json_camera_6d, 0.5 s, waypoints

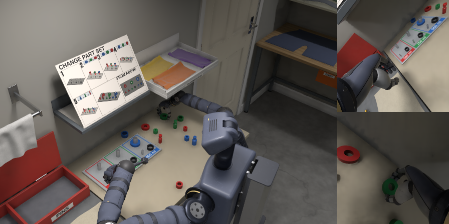R -27 23 2265, -4 79 62, -76 -42 49, 48, tips 15 14 124, 24 77 125, 6 77 126, -10 40 62, -21 39 56. L -225 319 1593, -4 79 62, 58 52 -63, 21, tips 16 -29 124, 21 -65 125, 4 -64 125, -13 -65 122, -27 -67 109. Base. Camera 1431, 4 -79 -62
{"right": {"position": [-0.027, 0.023, 2.265], "rotation": [-0.647, 0.451, -0.615, -0.762, -0.422, 0.491], "gripper": 0.048, "thumb": [0.015, 0.014, 0.124], "index": [0.024, 0.077, 0.125], "middle": [0.006, 0.077, 0.126], "ring": [-0.010, 0.040, 0.062], "little": [-0.021, 0.039, 0.056]}, "left": {"position": [-0.225, 0.319, 1.593], "rotation": [0.813, -0.332, 0.478, 0.581, 0.521, -0.625], "gripper": 0.021, "thumb": [0.016, -0.029, 0.124], "index": [0.021, -0.065, 0.125], "middle": [0.004, -0.064, 0.125], "ring": [-0.013, -0.065, 0.122], "little": [-0.027, -0.067, 0.109]}, "base": [0.000, 0.000, 0.000]}

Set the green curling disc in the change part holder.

{"right": {"position": [-0.027, -0.012, 2.233], "rotation": [-0.647, 0.451, -0.615, -0.762, -0.422, 0.491], "gripper": 0.034, "thumb": [0.016, 0.037, 0.121], "index": [0.023, 0.065, 0.123], "middle": [0.006, 0.065, 0.123], "ring": [-0.010, 0.040, 0.058], "little": [-0.021, 0.040, 0.053]}, "left": {"position": [-0.225, 0.319, 1.593], "rotation": [0.813, -0.332, 0.478, 0.581, 0.521, -0.625], "gripper": 0.021, "thumb": [0.015, -0.029, 0.124], "index": [0.021, -0.065, 0.125], "middle": [0.004, -0.065, 0.125], "ring": [-0.013, -0.065, 0.122], "little": [-0.028, -0.068, 0.109]}, "base": [0.000, 0.000, 0.000]}
